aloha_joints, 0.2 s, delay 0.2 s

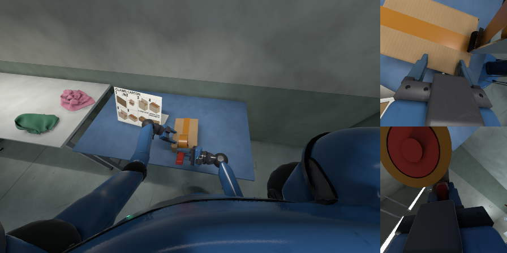R joints -2 -25 116 78 -62 49, 374 -13 266, 45 88 -17, -66 19 -73, 26. L joints -8 28 53 41 -83 -96, 562 3 122, -9 -64 -76, -99 14 0, 75. Torso joints 777. Base. Head -12 56. Camera 94 -14 931, 55 -12 -83, -21 -98 0
[-0.139, 0.483, 0.933, 0.708, -1.455, -1.670, 0.80, -0.033, -0.437, 2.022, 1.364, -1.080, 0.848, 0.28, 0.777, 0.000, 0.000, 0.000, -0.209, 0.979]

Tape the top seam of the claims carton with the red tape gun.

[-0.144, 0.492, 0.893, 0.699, -1.424, -1.679, 0.80, -0.104, -0.522, 1.992, 1.455, -0.976, 0.608, 0.01, 0.776, 0.000, 0.000, 0.000, -0.209, 0.978]
